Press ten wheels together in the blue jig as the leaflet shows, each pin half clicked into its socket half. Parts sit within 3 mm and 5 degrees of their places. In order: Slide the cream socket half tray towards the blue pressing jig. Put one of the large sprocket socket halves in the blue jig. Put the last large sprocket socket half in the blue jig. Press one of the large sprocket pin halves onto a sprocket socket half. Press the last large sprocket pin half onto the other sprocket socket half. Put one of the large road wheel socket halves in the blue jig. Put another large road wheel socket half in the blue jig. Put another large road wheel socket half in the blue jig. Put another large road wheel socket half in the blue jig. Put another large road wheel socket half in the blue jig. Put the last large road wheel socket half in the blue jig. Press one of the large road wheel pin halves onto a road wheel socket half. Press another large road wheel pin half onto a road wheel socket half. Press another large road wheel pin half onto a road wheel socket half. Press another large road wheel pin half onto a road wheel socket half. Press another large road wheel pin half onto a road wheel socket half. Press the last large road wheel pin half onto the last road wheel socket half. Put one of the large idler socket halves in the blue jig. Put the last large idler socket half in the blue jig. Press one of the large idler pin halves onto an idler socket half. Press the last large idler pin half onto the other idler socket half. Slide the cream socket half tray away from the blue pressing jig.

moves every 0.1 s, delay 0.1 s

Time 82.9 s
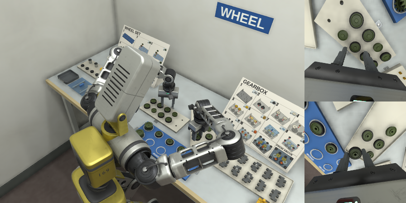C543 R555745447500600500577499563039e567671378 L522750507500600500401500515049e454674520

R450493501
R449498501e490488518
R449500500e488488521
R448500501
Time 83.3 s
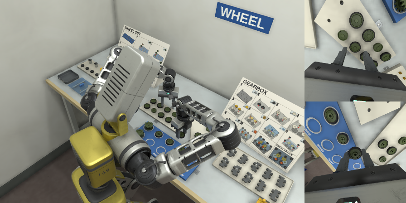C543 R534743447501600500577499563039e563665384 L522750507500600500401500515049e454673520

R448500501
R450500500
R453501500
R457503501
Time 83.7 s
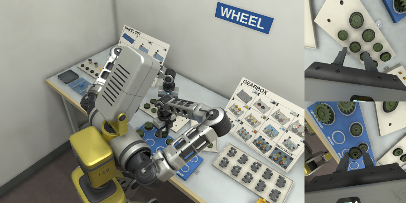C543 R512743447501600500577500563039e557661395 L522750508500600500401500515049e454673520

R463505501
R473508500
R484513500e490501514
R492515500
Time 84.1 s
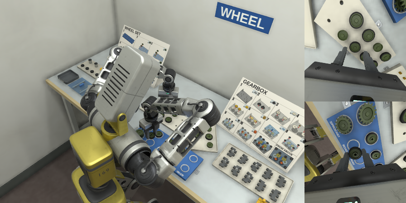C543 R498745447500600500577500563039e549660406 L522750508500600500401500515049e454673520

R497512500
R500507500
hold
hold
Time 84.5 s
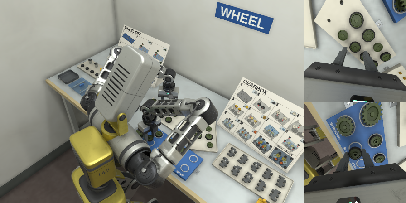C543 R496750447500600500577500563039e547661409 L522750508500600500401500515049e454673520

hold
R501505500
R502512500
R501516501
R500516500
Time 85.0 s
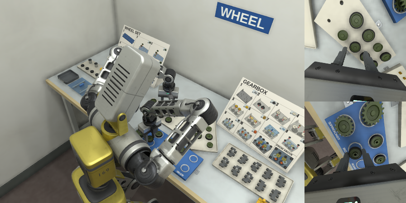C543 R497752447500600500577500563039e548663409 L522750507500600500401500515049e454673520

R500513500
R500510500
R500505500
hold
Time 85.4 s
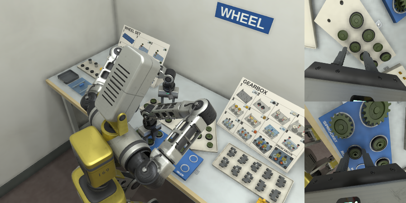C543 R497758447500600500577500563039e547666412 L522750507500600500401500515049e454673520

hold
R500501500500500500513
hold
hold
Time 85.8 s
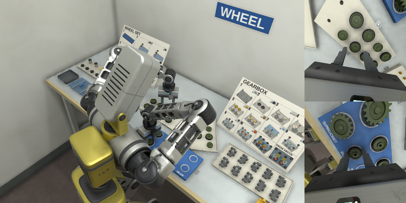C543 R497758447500600500577500563044e547666412 L522750508500600500401500515049e454673520

R500500500
R500495500 L498500502
R500487500 L493500505
R504476501 L486500512
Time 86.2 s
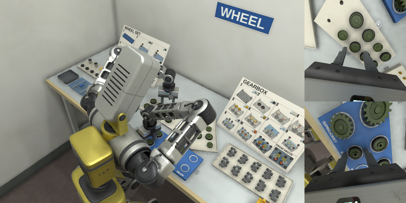C543 R497758447500600500577500563052e547666412 L522750508500600500401500515049e454673520

R512466503 L479500519
R524467505 L479500520
R538477508 L483501515
R548489510 L490501509
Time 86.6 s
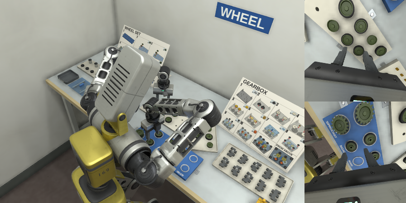C543 R502745448500600500577499563052e551661404 L514750514500600500401500515049e446675523

R552496510 L496500504
R552500510e514508481
R552500510e511508485
R551500511e510509488
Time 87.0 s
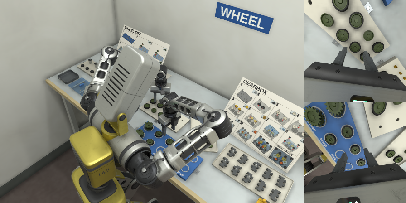C543 R524742453500600500577500563052e559664394 L512750517500600500401500515049e443675524

R551500511e509510491
R550502510
R548503509
R543506509
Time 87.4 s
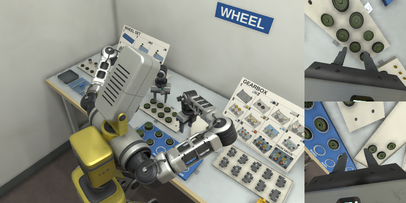C543 R546743457500600500577500563052e563668390 L512750517500600500401500515049e443675524

R536511507
R525516505
R513519503
R504518502
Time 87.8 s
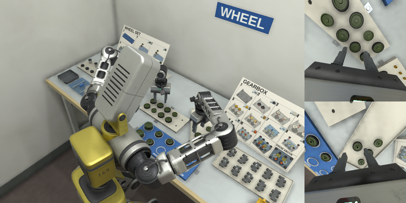C543 R561747460500600500577500563052e565674390 L512750517500600500401500515049e443675524

R501513501
R500507500
hold
hold
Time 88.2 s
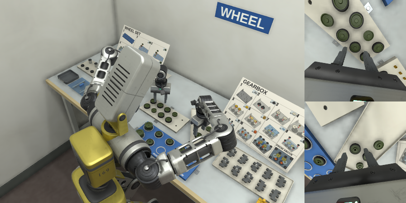C543 R562753461500600500577500563052e565677391 L512750517500600500401500515049e443675524

hold
R500505500
R500510500
R499514499
R500515500
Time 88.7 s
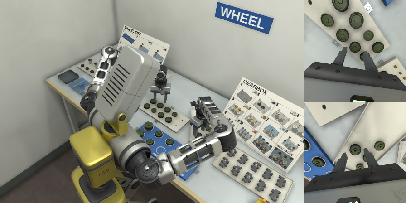C543 R562755461500600500577500563052e565678392 L512750517500600500401500515049e443675524

R500513500
R500509500
hold
hold
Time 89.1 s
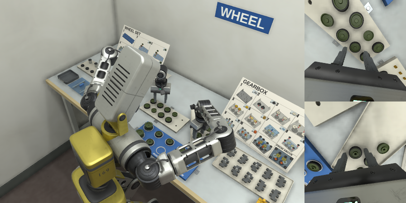C543 R562760460500600500577500563052e566681392 L512750517500600500401500515049e443675524

hold
hold
R500500500500500501460
R500500500500500501460
R500500500500500500460
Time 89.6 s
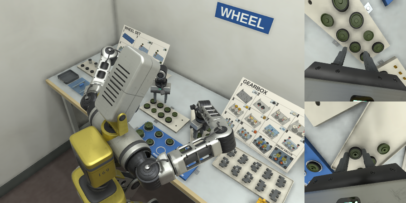C543 R562761460500600500577500563039e566681392 L512750517500600500401500515049e443675524

hold
R500499500
R500491500
R499481500e498487498
R495468497
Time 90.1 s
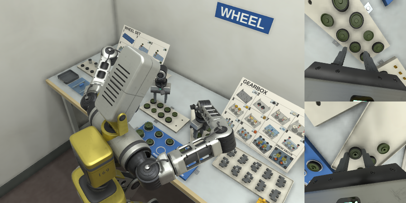C543 R562759461500600500577500563039e566681392 L512750517500600500401500515049e443675524

R488460494
R474466487
R461480480
R454491476
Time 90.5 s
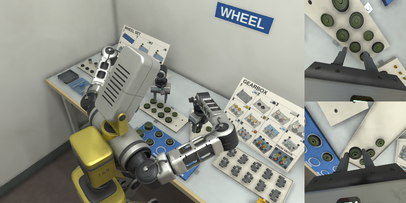C543 R556745458500600501577499563039e565671388 L512750517500600500401500515049e443675524

R452497476e496485493
R452500476e495485496
R452501476e494487500
R453501477
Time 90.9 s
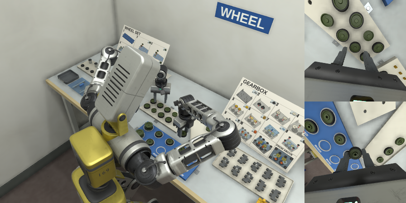C543 R536742447500600501577499563039e563665384 L512750517500600500401500515049e443675524

R455502478
R461503480
R468506483
R478511489
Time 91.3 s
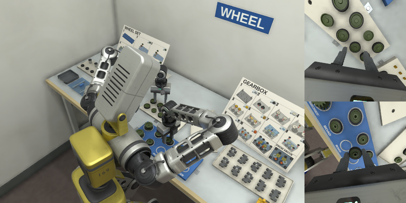C543 R517743438500600500577499563039e560660387 L512750517500600500401500515049e443675524

R487515494
R494514498
R498510500e498501506
R500505500
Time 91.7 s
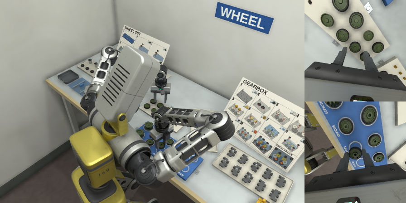C543 R511748435500600500577500563039e559661391 L512750517500600500401500515049e443675524

R501501500
hold
hold
R500506500
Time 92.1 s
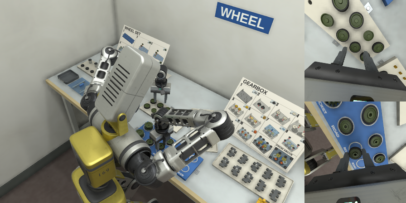C543 R511750434500600500577500563039e558661392 L512750517500600500401500515049e443675524

R501511501
R501515501
R500515500
R499514500
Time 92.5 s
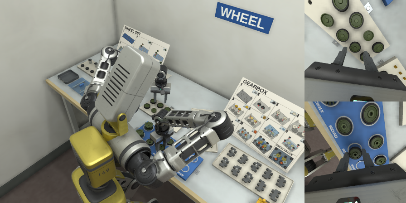C543 R511754435500600500577500563039e559663394 L512750517500600500401500515049e443675524

R500510500
R500505500
hold
hold
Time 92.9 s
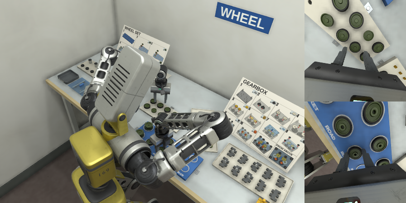C543 R511758435500600500577500563039e559666396 L512750517500600500401500515049e443675524

R500501500499500500512
hold
hold
hold
